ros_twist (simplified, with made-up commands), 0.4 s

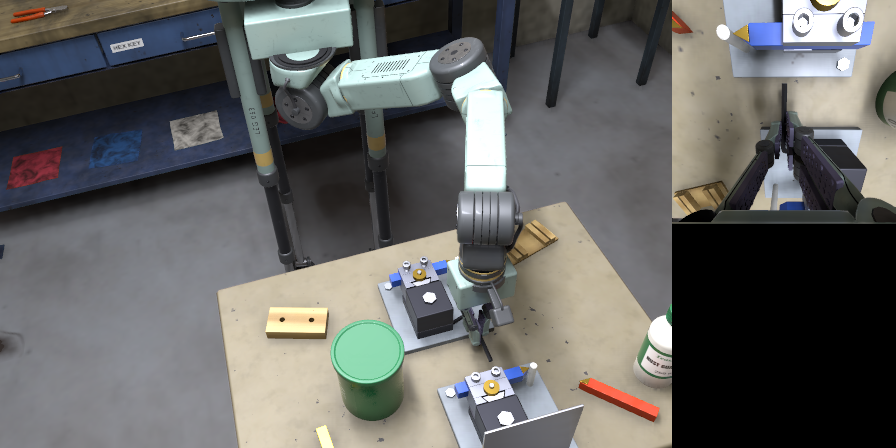R 783 217 50, 0 1 -100, 14 -99 -1, 5. Base. Camera 1336 38 903, -69 -2 -72, 9 99 -11

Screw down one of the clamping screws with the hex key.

twist: {linear: {x: 0.004, y: -0.028, z: 0.005}, angular: {x: 0.00, y: 0.00, z: 0.00}}
gripper: {position: 0.000}
cmd_vel: {linear: {x: 0.000, y: 0.000}, angular: {z: 0.000}}
